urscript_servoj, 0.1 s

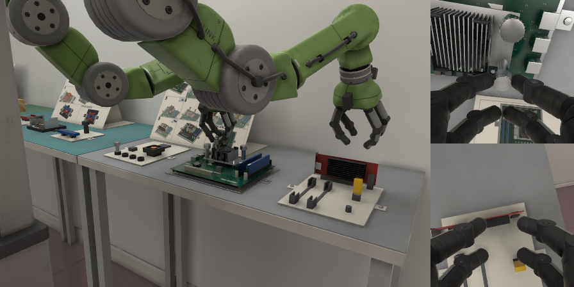R joints 18 -13 56 70 150 106 -131, 568 -337 1020, 42 -7 -90, -17 -99 0, 30, tips 18 -23 147, 18 23 147, -18 23 147, -18 -23 147. L joints -18 14 16 80 133 119 73, 577 63 962, 25 3 -97, -12 99 0, 15, tips 18 15 147, 18 -16 147, -18 -8 144, -18 9 145. Torso joints 839. Base. Camera -232 -488 1192, 79 56 -25, 58 -82 1
servoj([0.3074, -0.2281, 0.9827, 1.2144, 2.6127, 1.8543, -2.2849]) # right
rq_move(195) # right
set_thumb([0.018, -0.023, 0.147]) # right
set_index([0.018, 0.023, 0.147]) # right
set_middle([-0.018, 0.023, 0.147]) # right
set_ring([-0.018, -0.023, 0.147]) # right
servoj([-0.3182, 0.2434, 0.2826, 1.3976, 2.3240, 2.0848, 1.2757]) # left
rq_move(224) # left
set_thumb([0.018, 0.015, 0.147]) # left
set_index([0.018, -0.016, 0.147]) # left
set_middle([-0.018, -0.008, 0.144]) # left
set_ring([-0.018, 0.009, 0.145]) # left
set_torso([0.839])
set_base([0.000, 0.000, 0.0000])

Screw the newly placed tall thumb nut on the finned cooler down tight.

servoj([0.3066, -0.2238, 0.9803, 1.2105, 2.6126, 1.8524, -2.2834]) # right
set_thumb([0.018, -0.023, 0.146]) # right
set_index([0.018, 0.024, 0.147]) # right
set_middle([-0.018, 0.024, 0.147]) # right
set_ring([-0.018, -0.024, 0.147]) # right
servoj([-0.2616, 0.2144, 0.3147, 1.3957, 2.4902, 2.0446, 0.7512]) # left
rq_move(253) # left
set_thumb([0.018, 0.013, 0.146]) # left
set_index([0.018, -0.012, 0.145]) # left
set_middle([-0.018, -0.012, 0.146]) # left
set_ring([-0.018, 0.012, 0.145]) # left
set_base([0.000, 0.000, 0.0001])
